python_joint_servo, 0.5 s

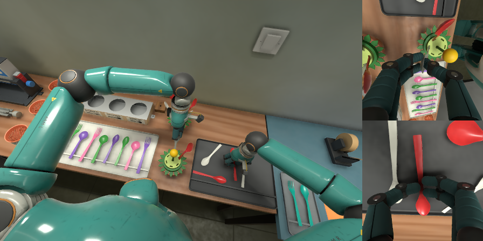R joints 77 81 -79 116 87 -72 -47, 404 -301 869, 0 1 -100, -17 99 1, 2, tips 0 -12 129, 12 7 131, -12 7 130. L joints 107 33 -73 90 -70 93 -98, 392 -29 1027, -19 0 -98, -98 -1 19, 0, tips 0 6 145, 12 -6 146, -12 -6 146. Torso joints 471. Base. Camera 105 -93 1588, 54 10 -84, 25 -97 5
right.servo_j([1.351, 1.414, -1.374, 2.026, 1.521, -1.248, -0.815])
right.gripper.move(0.002)
right.move_thumb(0.000, -0.012, 0.129)
right.move_index(0.012, 0.007, 0.131)
right.move_middle(-0.012, 0.007, 0.130)
left.servo_j([1.875, 0.568, -1.278, 1.573, -1.217, 1.628, -1.714])
left.gripper.move(0.000)
left.move_thumb(0.000, 0.006, 0.145)
left.move_index(0.012, -0.006, 0.146)
left.move_middle(-0.012, -0.006, 0.146)
torso.move(0.471)
base.move(0.000, 0.000, 0.000)

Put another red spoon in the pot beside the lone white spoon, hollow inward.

right.servo_j([1.400, 1.494, -1.292, 2.113, 1.588, -1.243, -0.953])
right.gripper.move(0.000)
right.move_thumb(0.000, -0.007, 0.126)
right.move_index(0.012, 0.002, 0.128)
right.move_middle(-0.012, 0.004, 0.128)
left.servo_j([1.898, 0.573, -1.247, 1.520, -1.171, 1.664, -1.722])
left.gripper.move(0.031)
left.move_thumb(0.000, 0.027, 0.145)
left.move_index(0.012, -0.026, 0.146)
left.move_middle(-0.012, -0.027, 0.146)
